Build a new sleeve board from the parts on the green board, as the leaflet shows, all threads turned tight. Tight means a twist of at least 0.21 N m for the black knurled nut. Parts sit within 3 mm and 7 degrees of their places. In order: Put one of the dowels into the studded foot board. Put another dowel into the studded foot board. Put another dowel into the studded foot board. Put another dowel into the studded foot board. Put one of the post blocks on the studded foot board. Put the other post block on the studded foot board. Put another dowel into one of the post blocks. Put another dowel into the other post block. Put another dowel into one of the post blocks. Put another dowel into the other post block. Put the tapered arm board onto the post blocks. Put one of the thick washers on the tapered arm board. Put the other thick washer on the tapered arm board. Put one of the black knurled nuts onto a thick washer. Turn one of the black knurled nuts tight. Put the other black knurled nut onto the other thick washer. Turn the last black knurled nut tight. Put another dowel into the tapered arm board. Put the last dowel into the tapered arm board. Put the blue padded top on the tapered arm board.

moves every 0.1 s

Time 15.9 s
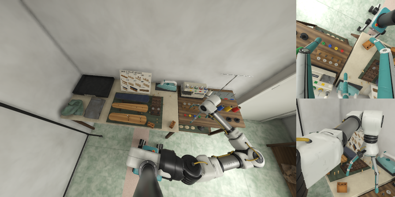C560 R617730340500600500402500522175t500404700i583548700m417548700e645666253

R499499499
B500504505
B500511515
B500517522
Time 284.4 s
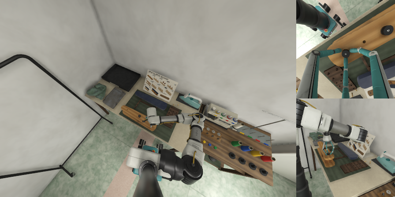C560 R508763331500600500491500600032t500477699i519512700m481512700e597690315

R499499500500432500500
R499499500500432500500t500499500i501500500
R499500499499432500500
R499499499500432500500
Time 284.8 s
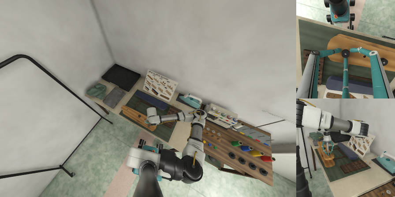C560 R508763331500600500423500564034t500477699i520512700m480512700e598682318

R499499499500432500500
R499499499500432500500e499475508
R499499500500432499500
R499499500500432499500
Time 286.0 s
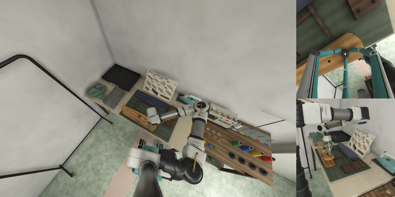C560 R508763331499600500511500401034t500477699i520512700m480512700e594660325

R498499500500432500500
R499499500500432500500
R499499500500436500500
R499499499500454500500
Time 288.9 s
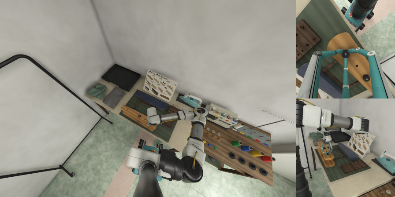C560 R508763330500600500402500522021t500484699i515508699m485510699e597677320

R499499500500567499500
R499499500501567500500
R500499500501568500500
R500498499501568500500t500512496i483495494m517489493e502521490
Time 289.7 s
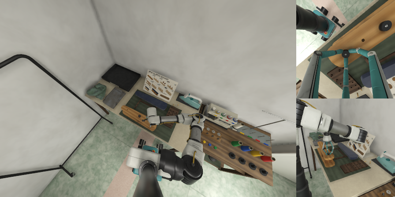C560 R508764331500600500521500598021t500484699i515509699m486510699e598693314

R500498499500568499500t500515495i478493492m520486492
R500498499500564499500i477492491m521486491
R500499499500546500500
R500498499500525500500m520486491
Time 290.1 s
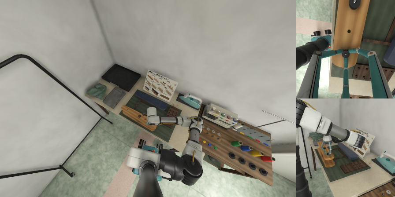C560 R508764331500600499580501560021t500484699i515508699m486510699e597700310

hold
hold
hold
R500498498t500516494i477493491
R499499499500500500500
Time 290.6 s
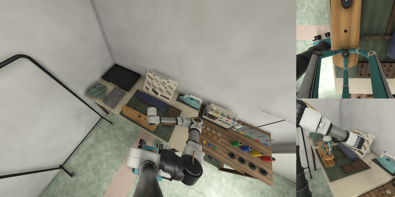C560 R508764331500600499585501552021t500484699i515508699m486509699e597701309

hold
hold
Rt500516495i477494492m520488492
R500499499500498500500t500510497i486496496m512492496
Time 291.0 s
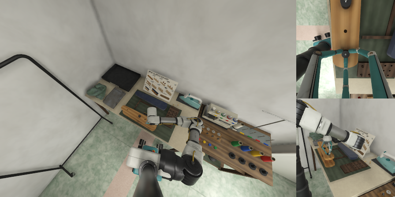C560 R508764331500600499585501552021t500484699i514509699m485509699e597701309

R500499498500496500500t500502499i498499499m502499499
R500499498501486499500t500499500i501500500m499500500
R500499498501466499500t500499500i501501500m499501500
R499499498500447500500t500499500i501501500m498501500
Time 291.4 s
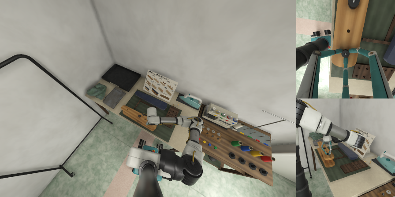C560 R508764331500600500572500569025t500481699i516510699m484510699e597700310

R499499498500436500500t500499500i502501500m498502500
R499499499500432500500t500498500i503501500m497502500e505473512
R498499499500431500500
R498499499499431500500
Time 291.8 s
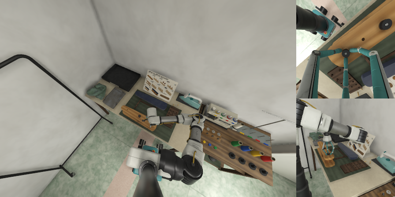C560 R508764331500600500502500600031t500479699i519511699m481512699e598692314

R498499499499431500500
R498499499500432500500t500499500m499500500e502474510
R499499499500432500500
R499499499500432500500t500499500i501501500
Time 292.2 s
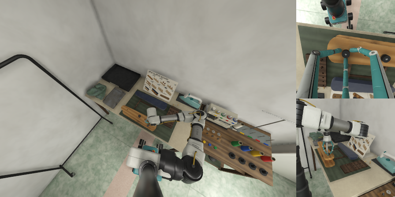C560 R508764331500600500430500572033t500478699i520511699m480512699e598684318

R499499500500431500500t500499500
R499499500500431500500
R499499499500431500500
R499499499500432500500e499475507
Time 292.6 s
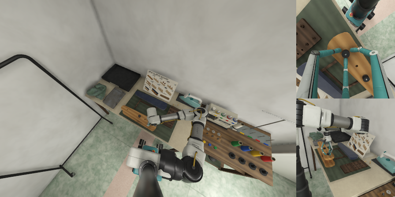C560 R508764331500600500400500500034t500477699i521512699m480512699e597676320

R498499499500432500500
R499499499500431499500
R499499499500431499500
R499499500500431500500
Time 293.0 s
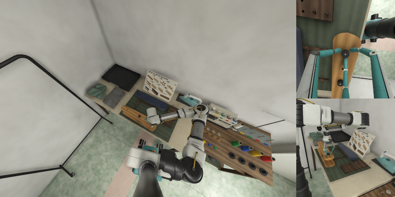C560 R508764331500600500430500429034t500477699i521512699m480512699e596669323

R499499500500432500500
R499499499500432500500
R499499499500432500500
R498499499500431500500e493478505
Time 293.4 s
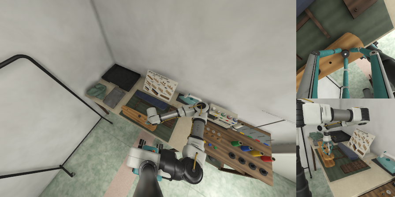C560 R508764331500600500502500400034t500477699i521512699m480512699e594662324

R499499499500431500500
R499499500500439500500
R499499499500460500500
hold
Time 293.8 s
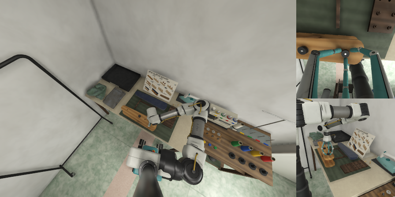C560 R508764331500600500560500420034t500477699i521512699m480512699e592656326

hold
hold
hold
R499499500500501500500t500501500i499499500m501499500
R499499500500502500500t500507500i494496500m504497500
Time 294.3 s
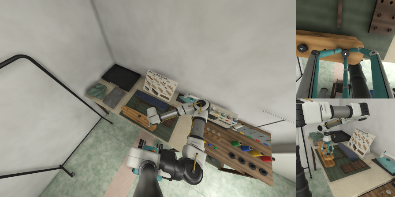C560 R508764331500600500562500421033t500477699i520511699m480511699e592655326

R499499500500505500500t500510500i491495500
R498499499500510500500t500505500i496498500m504498500
R498499499500525499500t500499500i500501500m504498500
R499500498500541499500t500504499i495497498m503498499
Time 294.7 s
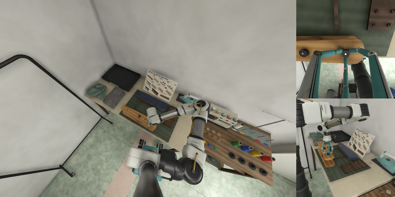C560 R508764331500600500547500412025t500481700i517509700m485510700e592656326

R499500499500553500500t500512496i485492495m510493496
R499500499500558500500t500516495i481489493m513490494
R499499500500559500500i483490494e508515495
R499499499500558500500m512489495
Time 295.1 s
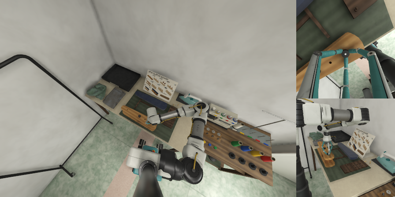C560 R508764331500600500483500401021t500483699i514509699m486510699e594662324

R499499499500552500500
R499499499500545499500
R499499499500539499500
R499499499500537499500t500515495i483489493m513488494
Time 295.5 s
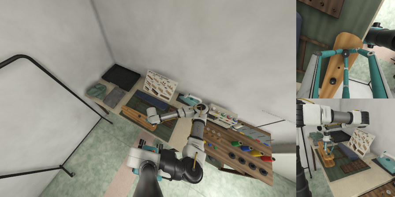C560 R508764331500600500436500423021t500483699i515508699m486510699e595667323

R499499499500536500500t500517494i481488492m515486493
R500499499500536500500t500519494i478488491m516484492
R500499499500536500500t500520493i477487490m517483491
R499499499501536500500m517482491
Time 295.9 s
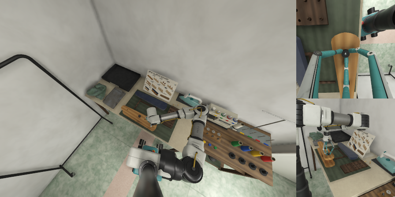C560 R508764331500600500410500456021t500483699i515507699m487511699e597671322

R499499499501536500500m516481491
R499499498500535500500e502507497
R500499498500529500500i475490490m514479492
R499499498500521499500
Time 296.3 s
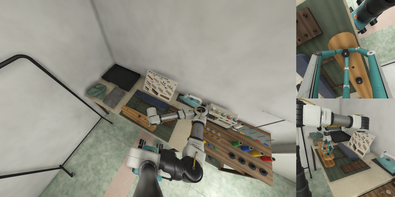C560 R508764331500600500400500491021t500483699i516506699m488511698e597674321

R499499498500515499500i474491490m512477492
R499499498500513500500
R499499498500513500500
R500499498500513500500i474492490m511476491
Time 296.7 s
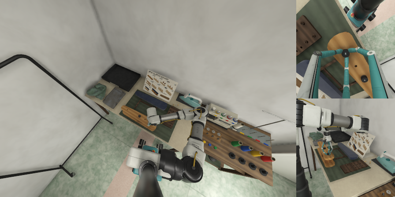C560 R508764331500600500400500507021t500483699i516506699m488511699e597675320

R499499498500512500500
R499499498500512500500t501519493i473493490m511474491
R498499499500497500500t501518494m515485493
Rt501518494m517489493
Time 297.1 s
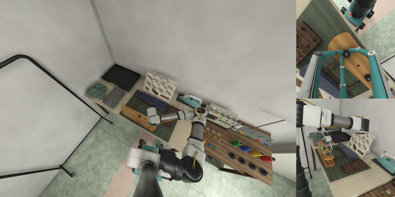C560 R508764331500600500401500513019t500487698i516509699m489490694e597676320

Rt501516495i473490490m512508499
Rt501515495i474486490m509514501
Rt501515495i475484490m510516501
R494499500501503500500t501514495i475483489m512516500
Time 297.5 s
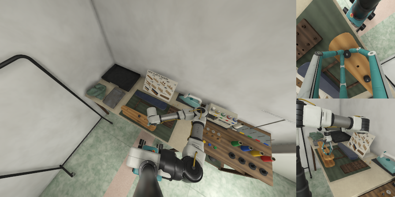C560 R508764331500600500400500510017t500488698i517510700m490492695e596676321

R494499500501510500500t501514495i475482489m513517500
R494499500501517500500t501513495i475481489m513519500
R493499500500521500500
R493499499500523501500t501512495i474482488m514518499
